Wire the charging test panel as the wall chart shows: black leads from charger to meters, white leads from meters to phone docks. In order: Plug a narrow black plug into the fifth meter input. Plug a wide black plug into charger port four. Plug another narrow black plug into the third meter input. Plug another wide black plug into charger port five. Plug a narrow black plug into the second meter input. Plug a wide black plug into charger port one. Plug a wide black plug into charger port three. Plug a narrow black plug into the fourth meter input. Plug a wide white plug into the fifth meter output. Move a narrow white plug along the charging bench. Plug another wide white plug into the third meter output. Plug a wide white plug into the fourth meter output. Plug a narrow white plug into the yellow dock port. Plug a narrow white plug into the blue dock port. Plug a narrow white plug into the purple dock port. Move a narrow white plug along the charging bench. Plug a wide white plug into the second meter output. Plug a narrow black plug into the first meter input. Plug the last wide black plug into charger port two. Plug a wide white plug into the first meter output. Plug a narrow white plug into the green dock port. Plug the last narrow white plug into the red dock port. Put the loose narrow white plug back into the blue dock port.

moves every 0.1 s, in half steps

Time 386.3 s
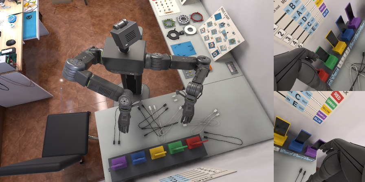C568 R482730293500600500488500401081t513490603i518589604m503590605r489590602l476588586e418669349 L567738309500600500512500599081t513510603i518411604m503410605r489410602l476412586e604725391

R498498502 L498498502
R498494502 L498494502
R498482502e502484498 L498482502e500482500
R496464503e502466498 L496464503e500464500
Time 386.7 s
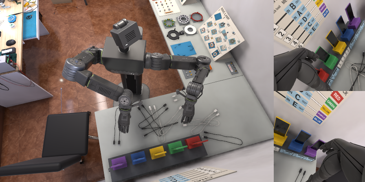C568 R483728293500600500488500401081t513490603i518589604m503590605r489590602l476588586e418668349 L567736309500600500512500599081t513510603i518411604m503410605r489410602l476412586e604724391

R497446505e502450500 L496446503e500448498
R497434505e500446502 L497434505e501444494
R499436504e502448502 L499436504e501446494
R498444502e502450500 L498442502e499448496
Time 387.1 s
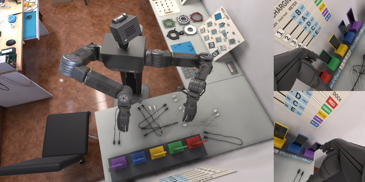C568 R483718293500600500488500401081t513490603i518589604m503590605r489590602l476588586e417659349 L567726309500600500512500599081t513510603i518411604m503410605r489410602l476412586e604715390

R498450502e502450498 L498448502e500448498
R498448500e502448498 L498446502e500446500
R496446503e502446498 L498444502e500446500
R496450503e502448498 L496450503e500446502
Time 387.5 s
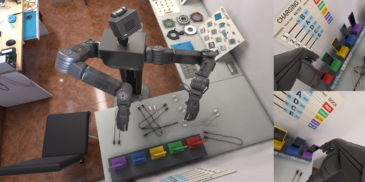C568 R483710293500600500488500401081t513490603i518589604m503590605r489590602l476588586e417650349 L567718309500600500512500599081t513510603i518411604m503410605r489410602l476412586e604706390

R497464505e503458495 L496464503e501454504
hold
hold
hold
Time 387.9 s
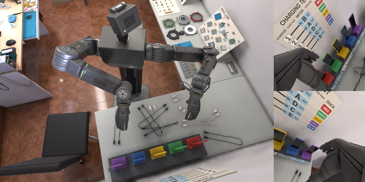C568 R482706293500600500488500401081t513490603i518589604m503590605r489590602l476588586e418645349 L567714309500600500512500599081t513510603i518411604m503410605r489410602l476412586e604701391

hold
hold
hold
B500501503
B502503513
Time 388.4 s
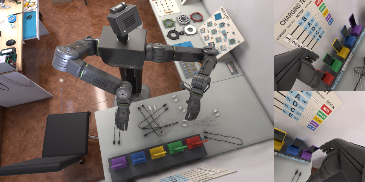C568 R483706293500600500488500401081t513490603i518589604m503590605r489590602l476588586e418645349 L567714309500600500512500599081t513510603i518411604m503410605r489410602l476412586e605701391

B506506529
B509510546
B511513559
B512515568
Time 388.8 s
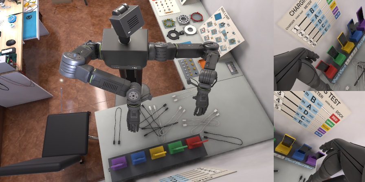C568 R496706291500600500497500400081t513490603i518589604m503590605r489590602l476588586e430645339 L579714315500600500503500600081t513510603i518411604m503410605r489410602l476412586e610701403

B513516572
B512515570
B511514563
B509511552
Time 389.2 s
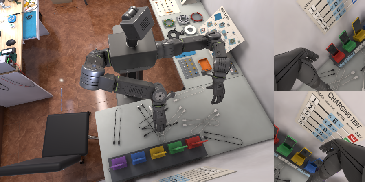C568 R531706293499600500519500402081t513490603i518589604m503590605r489590602l476588586e451645325 L606714333499600500481500598081t513510603i518411604m503410605r489410602l476412586e616701423

B506508537
B503504519
hold
hold
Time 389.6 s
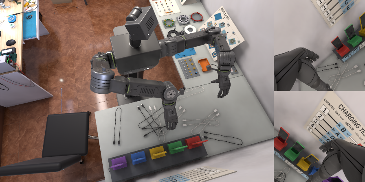C568 R541706295500600500526500403081t513490603i518589604m503590605r489590602l476588586e459645322 L614714341500600500474500597081t513510603i518411604m503410605r489410602l476412586e617701431

hold
hold
hold
hold
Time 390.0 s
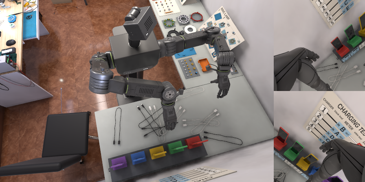C568 R540706294500600500526500403081t513490603i518589604m503590605r489590602l476588586e459645322 L613714340500600500474500597081t513510603i518411604m503410605r489410602l476412586e617701431

hold
hold
hold
Rm500498500
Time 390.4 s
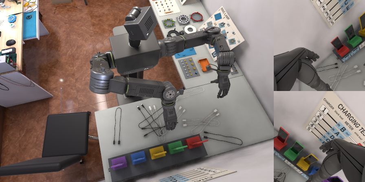C568 R540706295500600500526500403081t513490603i518589604m503590605r489590602l476588586e459645322 L613714340500600500474500597081t513510603i518411604m503410605r489410602l476412586e617701431

Ri498500500m500483498r500489501l500497502
Ri496500500m500460486r500467495l501480506
Ri496500500m501452466r501448474l505453495
Ri497500500m502465461r502456458l506448471
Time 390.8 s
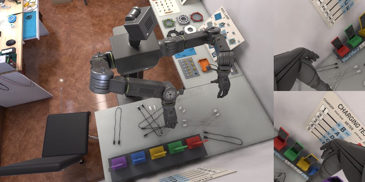C568 R540706295500600500526500403073t513490603i515589604m503561599r489568601l477576591e459645322 L613714340500600500474500597081t513510603i518411604m503410605r489410602l476412586e617701431

Rm502485471r502477459l504466461
Rr500495476l501491470
Rm500499496r500500492l500500488
Rr500500498
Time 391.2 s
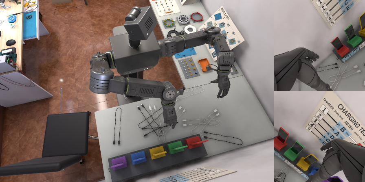C568 R540706295500600500526500403061t513489603i513589604m505536563r491534557l482533553e459645322 L613714340500600500474500597081t513510603i518411604m503410605r489410602l476412586e617701431

R499502504502500500500m500500499l501500498
R503508514507498497500l500501498
R512520528519498492500r500500499l500501498
R521534547534496485500
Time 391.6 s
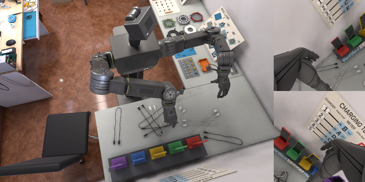C568 R541708296501600504527504404061t513489603i513589604m505536562r491534556l482533551e459646321 L613714340500600500474500597081t513510603i518411604m503410605r489410602l476412586e617701431

R531544565549496478500
R539548586564496473500
R547544605579498466500e496572450
R552530622592500462500e494586446
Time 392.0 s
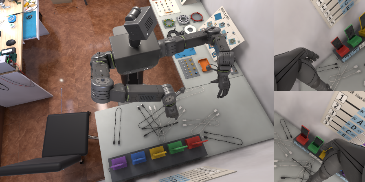C568 R549715310514592537531531410061t513489603i513589604m505536562r491534555l482533551e459655314 L613714340500600500474500597081t513510603i518411604m503410605r489410602l476412586e617701431

R556508628605506455500e489600445
R555478624619512450500e485620444
R551446606630520448500e479640447
R545416575643528448500e475656454
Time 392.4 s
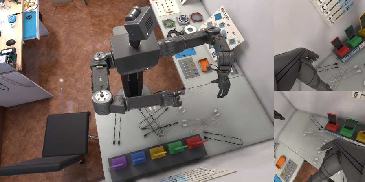C568 R558714331534553577540567437061t513489603i513589604m505536562r491534555l482533551e457673305 L613714340500600500474500597081t513510603i518411604m503410605r489410602l476412586e617701431

R534396530649534448500e467668466
R521384484655540447500e470680481
R504384436655544449500e465686499
R485398391656548451500e467692519
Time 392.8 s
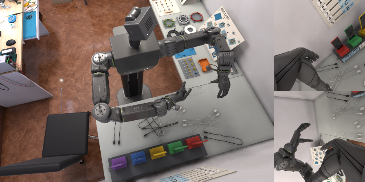C568 R565694336554467577556582495061t513489603i513589604m505536562r491534555l482533551e452700301 L613714340500600500474500597081t513510603i518411604m503410605r489410602l476412586e617701431

R464432346655552458500e467692539
R442482310654556466500e465690560
R420546287655556478500e459684581
R399612285653554489500
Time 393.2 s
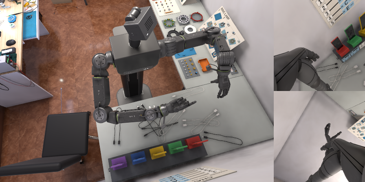C568 R558683302552415491580545539061t513489603i513589604m505536562r491534555l482533551e445731308 L613714340500600500474500597081t513510603i518411604m503410605r489410602l476412586e617701431

R382672303651550499500
R369720340648544506500e446642631
R362750386642536509500e446624641
R355766437634528510500e446606649
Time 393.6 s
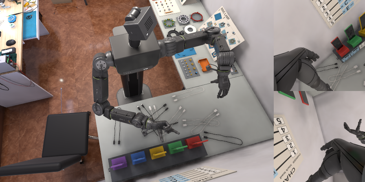C568 R537717270540458419591510540061t513489603i513589604m505536562r491534555l482533551e435755328 L613714340500600500474500597081t513510603i518411604m503410605r489410602l476412586e617701431

R342762474622524511500e442582650
R318744497610526511500e435560645
R291718506596530514500e429538638
R275686517582532514500e427520628
